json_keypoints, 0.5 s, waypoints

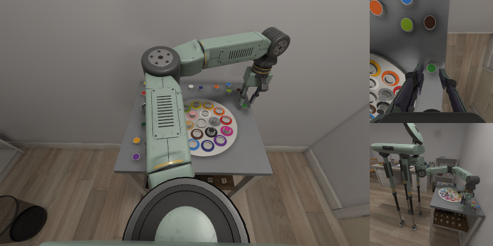R 719 -264 853, 0 1 -100, -1 -100 -1, 36. Base. Head 1 53. Camera 230 1 1325, 60 1 -80, 2 -100 0
{"arm": {"points": [719.3, -264.7, 973.0, 719.0, -236.1, 853.2, 718.6, -291.9, 852.9]}, "base": [0.0, 0.0, 0.000], "head": [0.016, 0.925]}

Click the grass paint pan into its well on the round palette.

{"arm": {"points": [720.0, -264.3, 952.2, 720.4, -236.1, 832.3, 720.0, -291.9, 832.2]}, "base": [0.0, 0.1, 0.000], "head": [0.014, 0.924]}
